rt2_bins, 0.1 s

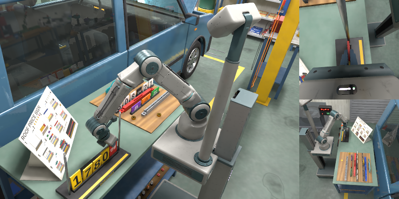R 353 302 950, 0 -50 -86, -100 1 0, 6. Base. Camera -256 1067 1905, 40 -72 -56, -84 -53 9

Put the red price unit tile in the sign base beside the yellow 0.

0 128 128 126 128 128 128 207 128 128 128
